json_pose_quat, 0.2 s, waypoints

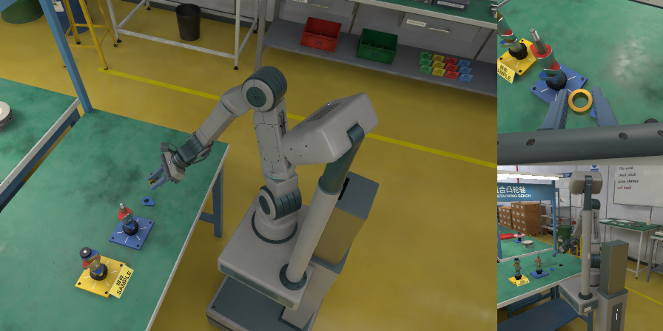R 487 115 171, 52 60 -61, 75 -66 -1, 30. Base. Camera -97 639 1221, 25 -57 -79, -88 -46 6
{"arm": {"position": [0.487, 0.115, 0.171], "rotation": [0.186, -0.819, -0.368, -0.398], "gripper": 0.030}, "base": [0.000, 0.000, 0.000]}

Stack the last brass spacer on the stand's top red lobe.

{"arm": {"position": [0.487, 0.162, 0.193], "rotation": [0.195, -0.811, -0.384, -0.395], "gripper": 0.020}}
